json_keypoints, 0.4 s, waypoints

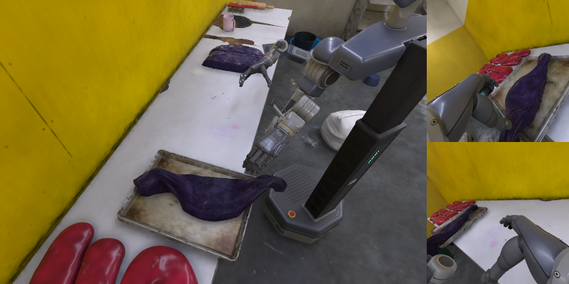R 342 308 177, -70 43 -57, 49 87 5, 96, tips 16 -20 118, 21 114 120, 4 114 121, -13 115 117, -28 112 97. L -58 574 207, 2 36 -93, 30 -89 -34, 85, tips 15 3 125, 21 -96 125, 4 -97 125, -12 -98 122, -28 -98 106. Camera -431 915 872, 59 -29 -76, -45 -90 -1
{"right": {"points": [426.2, 255.8, 245.1, 313.3, 257.1, 174.2, 370.2, 358.0, 180.4], "thumb": [15.5, -20.2, 118.5], "index": [21.0, 114.0, 119.6], "middle": [3.9, 114.3, 120.8], "ring": [-12.6, 115.0, 117.2], "little": [-28.3, 111.8, 96.9]}, "left": {"points": [-59.6, 530.8, 318.3, -42.0, 527.6, 188.5, -73.4, 621.3, 224.5], "thumb": [15.0, 3.3, 124.5], "index": [21.1, -96.5, 125.1], "middle": [4.1, -97.3, 125.0], "ring": [-12.4, -97.5, 121.6], "little": [-28.0, -97.9, 105.7]}}

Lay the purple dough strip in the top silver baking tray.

{"right": {"points": [426.2, 255.6, 245.3, 313.3, 256.9, 174.4, 370.2, 357.8, 180.5], "thumb": [15.5, -20.8, 118.3], "middle": [3.6, 114.5, 120.4], "ring": [-12.6, 114.7, 117.4], "little": [-28.1, 112.1, 97.3]}, "left": {"points": [-90.9, 469.4, 301.3, -51.6, 471.9, 176.2, -121.9, 546.8, 200.1], "thumb": [14.6, 3.1, 124.5], "ring": [-12.6, -97.4, 121.2], "little": [-27.7, -98.6, 105.5]}}
